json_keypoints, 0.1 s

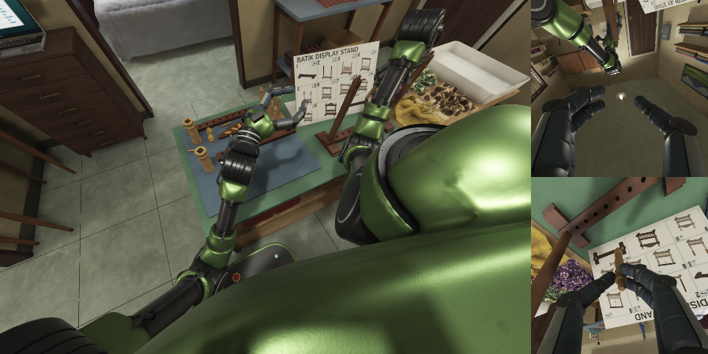R 488 -724 248, 42 -11 -90, 41 91 8, 6, tips 0 -13 145, 12 9 147, -12 11 147. L 422 -278 362, 10 -97 23, 95 17 27, 39, tips 0 29 145, 12 -28 146, -12 -27 146. Base. Head -26 61. Camera 92 -31 673, 43 -21 -88, -43 -90 0
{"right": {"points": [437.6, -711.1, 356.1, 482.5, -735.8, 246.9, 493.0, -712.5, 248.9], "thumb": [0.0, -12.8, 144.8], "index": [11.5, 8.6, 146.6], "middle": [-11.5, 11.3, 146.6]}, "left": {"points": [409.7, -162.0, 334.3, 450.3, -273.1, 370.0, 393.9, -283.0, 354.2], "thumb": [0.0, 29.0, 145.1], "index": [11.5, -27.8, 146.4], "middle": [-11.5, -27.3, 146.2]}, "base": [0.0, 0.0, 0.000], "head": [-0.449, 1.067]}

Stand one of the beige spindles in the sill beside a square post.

{"right": {"points": [426.2, -770.5, 318.2, 454.1, -792.9, 203.2, 467.4, -778.2, 205.3], "thumb": [0.0, -1.1, 139.9], "index": [11.5, -0.8, 142.8], "middle": [-11.5, 1.9, 142.7]}, "left": {"points": [409.7, -162.1, 334.2, 450.4, -273.3, 370.0, 393.7, -283.1, 354.1], "thumb": [0.0, 29.3, 145.0], "index": [11.5, -27.5, 146.3], "middle": [-11.5, -27.4, 146.1]}, "base": [0.0, 0.1, 0.000], "head": [-0.447, 1.067]}
